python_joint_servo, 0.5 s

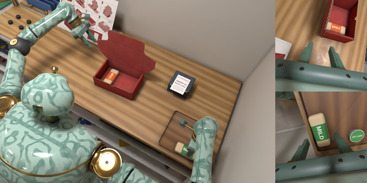R joints 117 97 -81 112 146 -135 -22, 398 -506 902, 0 0 -100, 100 -2 0, 68. L joints 120 38 -86 61 158 -104 -26, 666 201 979, 3 -61 -79, -100 -8 3, 44. Torso joints 148. Base. Camera -15 -395 1821, 51 22 -83, 46 -89 5
right.servo_j([2.045, 1.689, -1.417, 1.958, 2.556, -2.362, -0.384])
right.gripper.move(0.068)
left.servo_j([2.089, 0.669, -1.501, 1.068, 2.762, -1.810, -0.460])
left.gripper.move(0.044)
torso.move(0.148)
base.move(0.000, 0.000, 0.000)

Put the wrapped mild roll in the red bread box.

right.servo_j([2.059, 1.733, -1.584, 2.009, 2.336, -2.121, -0.575])
right.gripper.move(0.060)
left.servo_j([2.093, 0.669, -1.501, 1.069, 2.763, -1.813, -0.456])
torso.move(0.147)
